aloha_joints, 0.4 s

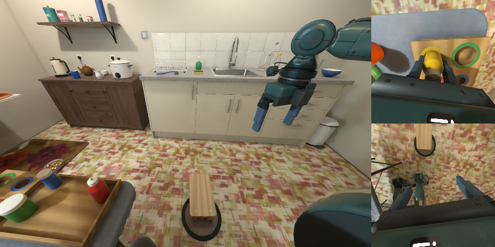R joints 0 118 18 115 122 -93 30, 336 -366 269, 0 0 -100, 0 -100 0, 110. L joints 92 63 -101 49 -84 83 -143, 490 596 63, 0 1 -100, 79 -62 0, 43. Torso joints 265. Base. Camera 114 -25 473, 80 -24 -55, -29 -96 0
[1.606, 1.104, -1.763, 0.848, -1.459, 1.456, -2.502, 0.39, -0.002, 2.052, 0.316, 2.000, 2.136, -1.627, 0.524, 1.00, 0.265, 0.000, 0.000, 0.000]

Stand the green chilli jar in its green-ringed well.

[1.606, 1.104, -1.763, 0.847, -1.459, 1.457, -2.502, 0.61, -0.002, 2.052, 0.316, 2.000, 2.136, -1.627, 0.524, 1.00, 0.265, 0.000, 0.000, 0.000]
